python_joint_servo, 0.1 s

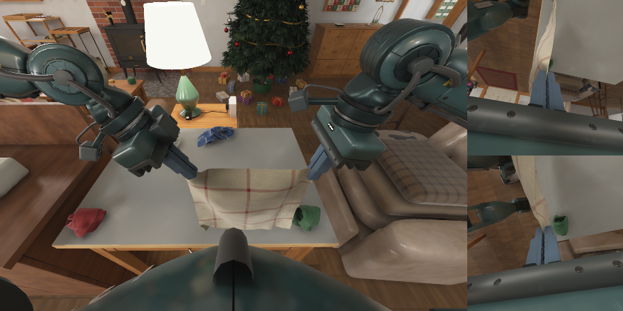R joints 87 52 -65 130 -75 101 -10, 326 -158 1057, 0 14 -99, 100 0 0, 2. L joints 143 47 -132 132 -47 43 148, 325 86 1062, 0 -51 -86, 100 1 0, 2. Torso joints 390. Base. Head 0 45. Camera 110 0 1320, 71 0 -71, 0 -100 0
right.servo_j([1.518, 0.903, -1.130, 2.261, -1.306, 1.760, -0.175])
right.gripper.move(0.002)
left.servo_j([2.491, 0.824, -2.298, 2.295, -0.812, 0.757, 2.581])
left.gripper.move(0.002)
torso.move(0.390)
base.move(0.000, 0.000, 0.000)
head.move(-0.001, 0.786)

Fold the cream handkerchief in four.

right.servo_j([1.490, 0.911, -1.145, 2.272, -1.340, 1.741, -0.183])
right.gripper.move(0.003)
left.servo_j([2.467, 0.815, -2.320, 2.302, -0.843, 0.722, 2.582])
left.gripper.move(0.003)
